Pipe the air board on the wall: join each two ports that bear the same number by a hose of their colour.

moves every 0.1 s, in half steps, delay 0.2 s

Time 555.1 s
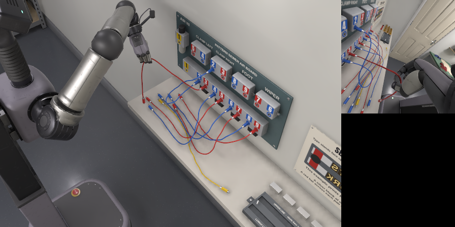C551 R472739512523597505523500403000t514535591i516542592m506538552r491537547e448676462

R498504500
R498512502
R499526504
R497538507
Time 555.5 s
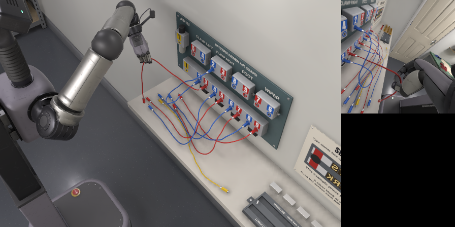C551 R472740512523597505523500403000t514535591i516542592m506538552r491537547e448676462

R499548508
R499552508
R503552506502498500500
R504550501502496498500
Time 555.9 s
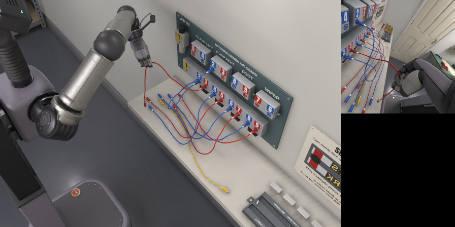C551 R473748513524597505523500403000t514535591i516542592m506538552r491537547e450680465

R512548490501488496500
R519548478503482491500
R529546467502478489500
R533542460504476489500
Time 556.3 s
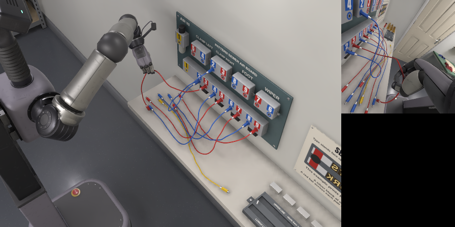C551 R474755513525597507527500404000t514535591i516542592m506538552r491537547e451682466

R537540457504476489500
R537538455505476491500
R538536453505478491500
R538534451505478491500
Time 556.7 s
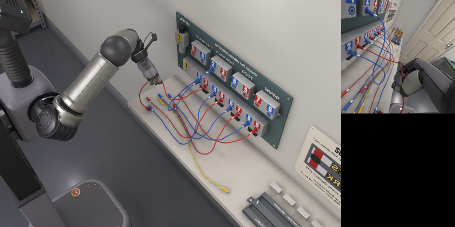C551 R480763507530595513540500408000t514535591i516542592m506538552r491537547e454682462

R540532450505478491500
R540530450505478491500
R542530448505480493500
R542528448507480493500
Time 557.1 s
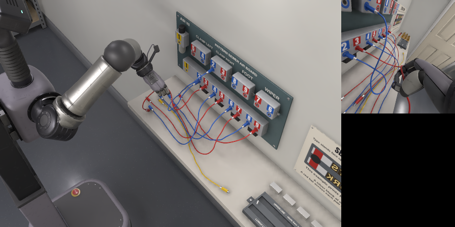C551 R487769499532593519552500414000t514535591i516542592m506538552r491537547e457681455

R544528448507480493500
R544526450506480491500
R544526450505480491500
R544524450505480493500
